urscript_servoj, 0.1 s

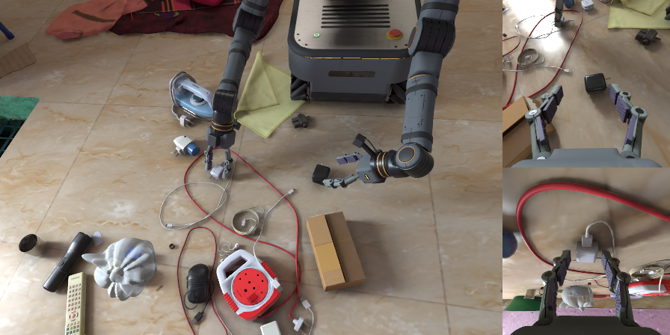R joints 1 24 87 13 -60 24, 530 -401 28, 46 -18 -87, 37 93 0, 56. L joints 41 -8 36 43 -89 66, 548 -33 93, -21 -74 -65, -92 36 -12, 82. Torso joints 16. Camera 1070 -85 915, -52 -19 -83, -17 98 -12
servoj([0.0145, 0.4243, 1.5152, 0.2234, -1.0477, 0.4141]) # right
rq_move(121) # right
servoj([0.7237, -0.1438, 0.6351, 0.7453, -1.5543, 1.1567]) # left
rq_move(57) # left
set_torso([0.016])

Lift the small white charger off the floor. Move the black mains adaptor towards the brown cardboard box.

servoj([0.1266, 0.4234, 1.4218, 0.3013, -1.2070, 0.3415]) # right
servoj([0.7923, -0.1060, 0.6068, 0.7931, -1.6002, 0.9544]) # left
rq_move(114) # left
